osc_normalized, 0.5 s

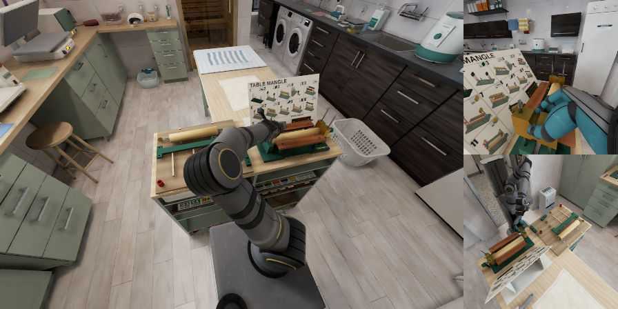R 516 -174 179, 70 -2 -71, -3 -100 -1, 18, tips 12 22 105, 17 53 106, 4 53 106. Base. Head -13 52. Camera 13 142 685, 60 -14 -79, -23 -97 0

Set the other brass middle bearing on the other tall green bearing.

[0.001, 0.001, -0.259, 0.000, 0.000, 0.000, 0.92, 0.000, 0.000, 0.000, 0.000, 0.000, 0.000, 0.000, 0.000, 0.000, 0.000, 0.000, 0.000, 0.000, 0.000]
